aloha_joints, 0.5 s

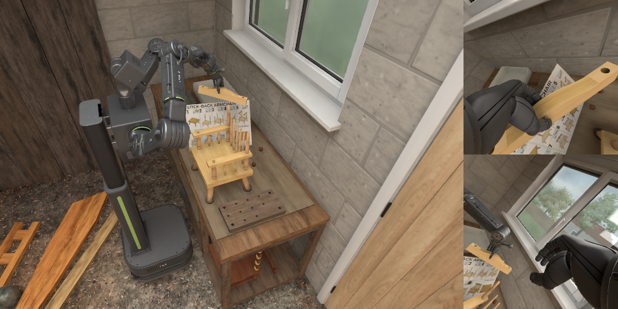R joints 155 50 -88 105 113 -67 35, 369 -91 739, 39 28 -88, 70 52 48, 21, tips 12 23 104, 18 56 105, 3 56 105, -11 57 102, -23 58 92. L joints 131 38 -124 95 98 -75 101, 567 199 413, -4 -32 -95, -65 -71 27, 22, tips 12 -22 104, 17 -56 105, 3 -56 105, -11 -55 102, -24 -53 92. Torso joints 734. Base. Camera 65 -1153 1243, 29 67 -68, 92 -38 2
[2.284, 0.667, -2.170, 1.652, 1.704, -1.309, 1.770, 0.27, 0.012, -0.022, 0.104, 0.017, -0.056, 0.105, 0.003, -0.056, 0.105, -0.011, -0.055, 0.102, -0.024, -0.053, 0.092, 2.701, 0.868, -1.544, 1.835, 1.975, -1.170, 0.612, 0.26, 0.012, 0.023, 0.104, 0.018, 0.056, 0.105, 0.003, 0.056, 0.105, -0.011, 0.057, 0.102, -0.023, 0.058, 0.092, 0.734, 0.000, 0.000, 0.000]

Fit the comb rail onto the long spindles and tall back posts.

[2.336, 0.398, -2.081, 1.476, 1.934, -1.283, 1.471, 0.08, 0.010, -0.042, 0.097, 0.017, -0.044, 0.102, 0.003, -0.050, 0.103, -0.010, -0.053, 0.102, -0.023, -0.052, 0.092, 2.701, 0.869, -1.544, 1.837, 1.975, -1.169, 0.612, 0.26, 0.012, 0.023, 0.104, 0.018, 0.056, 0.105, 0.003, 0.056, 0.105, -0.011, 0.056, 0.102, -0.023, 0.058, 0.092, 0.735, 0.000, 0.000, 0.000]
